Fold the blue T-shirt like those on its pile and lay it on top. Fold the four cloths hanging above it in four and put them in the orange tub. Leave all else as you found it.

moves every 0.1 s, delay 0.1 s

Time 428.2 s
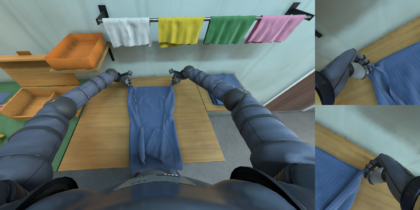C554 R530645407479598499495500600000t516544622i521557625m504556624r488553622l473555609e576579313 L444645403521598501505500400000t516457623i521443625m504446625r488450622l472447609e409580303 E497554

R483498501500500507500 L517499502501500493500
R482499501500500506500 L518499502500500493500
R481501501500500506500 L518501502500500494500
R482502501499500506500 L518502503501500494500
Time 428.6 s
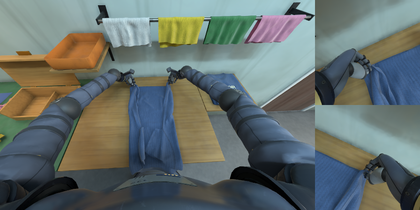C554 R521644408469595499495500600000t516544622i521557625m504556624r488553622l473555609e572581313 L452644404531595502505500400000t516457623i521443625m504446625r488450622l472447609e412581304 E497554

R482503500499500506500 L518503503501500494500
R482503501500500506500 L518504502500500494500
R481504500500500506500 L518504502500500495500
R482504500500500505500 L518504502500500495500
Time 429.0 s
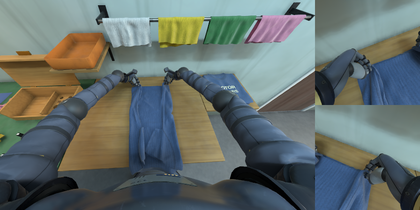C554 R512645408459591498495500600000t516544622i521557625m504556624r488553622l473555609e565583314 L462646405540591502505500400000t516457623i521443625m504446625r488450622l472447609e418584305 E497554

R482505500500500504500 L518505501500500496500
R482506500500500503500 L518506501501500497500
R483507500500500503500 L517507501501500497500
R484508500500500503500 L517508501500500497500
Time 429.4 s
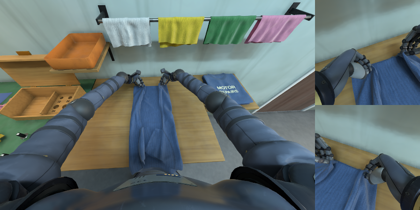C554 R505648408455589498495500600000t516544622i521557625m504556624r488553622l473555609e559584314 L469648405545589503505500400000t516457623i521443625m504446625r488450622l472447609e423586306 E497554

R485507500 L515507502
R487507500500500501500 L513506501500500499500
R491505501 L510505501500500499500
R494504500 L507504500
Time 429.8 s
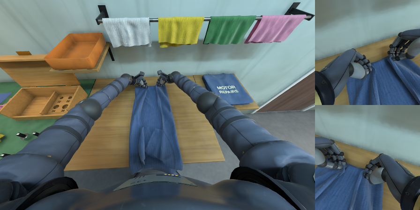C554 R499651408453588497495500600000t516544622i521557625m504556624r488553622l473555609e548585314 L475651406547588502505500400000t516457623i521443625m504446625r488450622l472447609e431587307 E497554

L503502500
hold
hold
R500500500500500501500
